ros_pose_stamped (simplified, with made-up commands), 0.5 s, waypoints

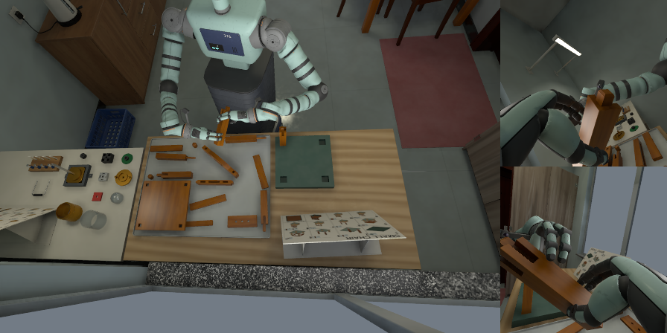R 466 88 1036, -47 57 -67, 44 81 39, 26, tips 11 20 104, 20 57 105, 4 59 105. L 412 110 1067, 17 -71 -68, -44 57 -70, 57, tips 12 -5 105, 18 -74 106, 3 -74 105. Base. Camera 909 510 2007, -32 -22 -92, -31 94 -12
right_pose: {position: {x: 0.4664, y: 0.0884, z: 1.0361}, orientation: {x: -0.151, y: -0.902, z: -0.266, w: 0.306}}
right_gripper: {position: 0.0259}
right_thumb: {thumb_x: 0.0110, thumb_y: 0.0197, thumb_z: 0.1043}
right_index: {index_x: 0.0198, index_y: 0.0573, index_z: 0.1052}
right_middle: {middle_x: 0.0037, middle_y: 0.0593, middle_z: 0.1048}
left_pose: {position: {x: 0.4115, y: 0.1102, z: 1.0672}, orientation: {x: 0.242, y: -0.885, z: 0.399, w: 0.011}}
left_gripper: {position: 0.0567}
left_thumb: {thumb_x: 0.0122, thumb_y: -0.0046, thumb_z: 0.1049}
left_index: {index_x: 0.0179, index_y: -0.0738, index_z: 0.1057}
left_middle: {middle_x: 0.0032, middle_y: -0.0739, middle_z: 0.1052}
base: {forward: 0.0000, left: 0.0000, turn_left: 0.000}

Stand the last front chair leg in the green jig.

right_pose: {position: {x: 0.4667, y: 0.0885, z: 1.0365}, orientation: {x: -0.151, y: -0.901, z: -0.266, w: 0.307}}
right_gripper: {position: 0.0114}
right_thumb: {thumb_x: 0.0180, thumb_y: 0.0518, thumb_z: 0.0913}
right_index: {index_x: 0.0176, index_y: 0.0381, index_z: 0.0982}
right_middle: {middle_x: 0.0036, middle_y: 0.0485, middle_z: 0.1009}
left_pose: {position: {x: 0.4133, y: 0.1031, z: 1.0606}, orientation: {x: 0.242, y: -0.885, z: 0.397, w: 0.008}}
left_gripper: {position: 0.0569}
left_thumb: {thumb_x: 0.0122, thumb_y: -0.0044, thumb_z: 0.1049}
left_index: {index_x: 0.0180, index_y: -0.0740, index_z: 0.1057}
left_middle: {middle_x: 0.0032, middle_y: -0.0741, middle_z: 0.1053}
